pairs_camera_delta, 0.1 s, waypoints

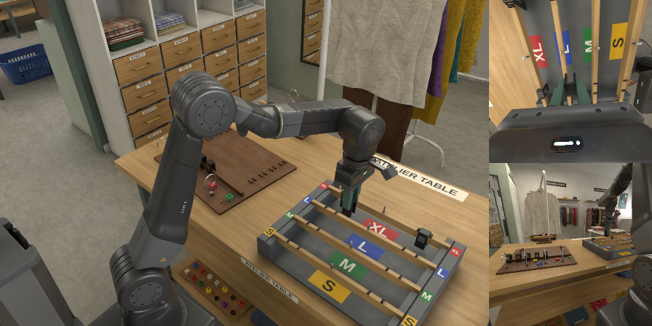R 274 99 979, 5 80 60, -72 44 -54, 21. Base. Camera 834, -5 -80 -59

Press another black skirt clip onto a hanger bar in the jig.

position x=+59 y=+24 z=-42 rotation rx=-0.2 ry=+3.2 rz=+2.0 grip=-21 | base forward=-1 left=+0 turn_left=+0.0
